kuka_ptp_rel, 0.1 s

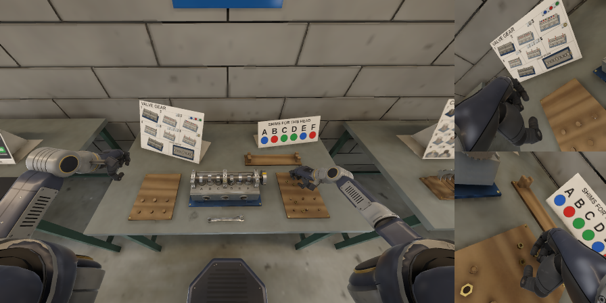R joints 72 53 -96 65 84 -41 -45, 515 -362 31, 0 0 -100, 87 49 -1, 11, tips 17 28 107, 17 65 108, 7 44 74, -10 40 66, -22 39 59. L joints 93 63 -82 106 60 -68 9, 447 402 243, 0 0 -100, -100 -1 0, 20, tips 17 -22 106, 17 -72 108, 6 -43 74, -10 -40 66, -22 -39 60. Torso joints 684. Base. Head 0 49. Camera 111 0 743, 66 0 -75, 0 -100 0

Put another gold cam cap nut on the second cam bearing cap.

R: PTP_REL {A1 -0.03, A2 -0.02, A3 -0.08, A4 0.14, A5 -0.19, A6 0.07, A7 0.29}
R: GRIP(11.1)
L: GRIP(20.8)
